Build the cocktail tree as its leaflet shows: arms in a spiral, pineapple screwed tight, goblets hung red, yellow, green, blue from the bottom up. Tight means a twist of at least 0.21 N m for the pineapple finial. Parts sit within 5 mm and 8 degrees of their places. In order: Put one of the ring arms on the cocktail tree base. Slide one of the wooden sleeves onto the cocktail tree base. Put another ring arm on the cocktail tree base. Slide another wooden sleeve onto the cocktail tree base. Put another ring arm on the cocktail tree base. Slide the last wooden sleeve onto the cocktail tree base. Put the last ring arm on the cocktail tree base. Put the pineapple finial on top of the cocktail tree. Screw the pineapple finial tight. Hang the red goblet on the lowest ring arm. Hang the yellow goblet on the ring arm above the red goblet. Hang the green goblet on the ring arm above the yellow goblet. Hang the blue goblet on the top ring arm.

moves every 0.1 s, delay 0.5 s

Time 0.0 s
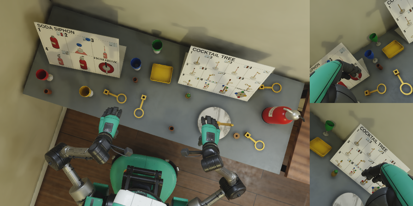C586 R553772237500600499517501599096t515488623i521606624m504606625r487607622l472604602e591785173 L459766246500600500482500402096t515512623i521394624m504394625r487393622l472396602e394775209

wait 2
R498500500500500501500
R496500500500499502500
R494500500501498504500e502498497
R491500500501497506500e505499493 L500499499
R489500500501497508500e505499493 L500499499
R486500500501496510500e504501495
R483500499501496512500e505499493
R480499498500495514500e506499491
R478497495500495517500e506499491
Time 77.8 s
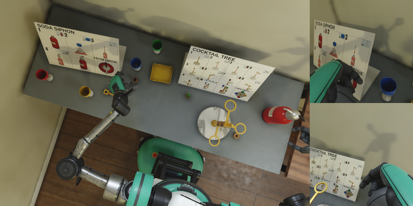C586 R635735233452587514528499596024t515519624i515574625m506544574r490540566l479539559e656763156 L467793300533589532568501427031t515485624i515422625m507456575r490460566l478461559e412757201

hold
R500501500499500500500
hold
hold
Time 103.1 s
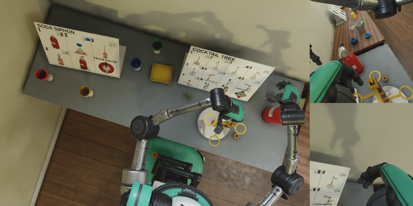C586 R626760280493600505567501574055t515512625i523583626m506580625r490540566l479539560e635755189 L572755252496598481401498511025t515481624i515426625m507456574r490460565l479461559e483753242

R500500500 L447498517500483500500
L447499517500483500500e455500482
L447500517500483500500
L447500516500482500500
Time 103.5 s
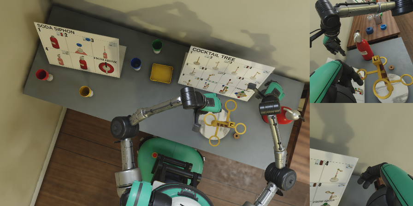C586 R623777282500600501573500568050t515515625i523581625m506579625r491540566l478539559e633760190 L551753260502598481401499486025t515480624i515426625m507456574r490460566l479461559e463756240

L448501516500482500500
L448502517500483500500
L448502517499483501500
L450502516499484501500
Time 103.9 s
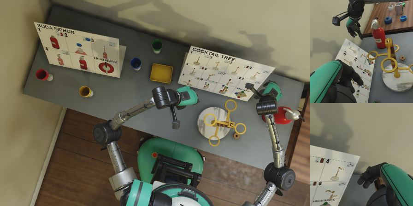C586 R623777282500600500573500568052t515513624i523580625m506580625r491540566l478539560e633760190 L529753267507598482408500462025t515480624i515426625m507456574r490460566l479461559e444757233

L459501512500487500500
L470501509500490500500
L484500505
L495500502500498501500
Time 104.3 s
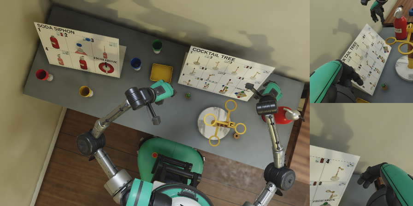C586 R623777282500600500573500568052t515513624i523580625m506580625r491540566l478539560e633760190 L508753274512598484420500440025t515480624i515426625m507456574r490460566l479461559e429756223

hold
hold
hold
B499503500
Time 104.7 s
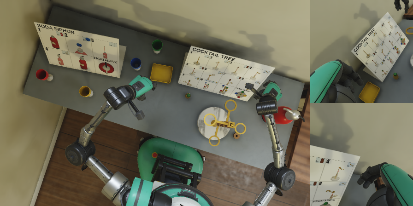C586 R623777282500600500573500568052t515513624i523580625m506580625r491540566l478539560e633760190 L492754278515598486432500427025t515480624i515426625m507456574r490460566l479461559e423755216

B497509500
B494517500
B491524500
B489530500
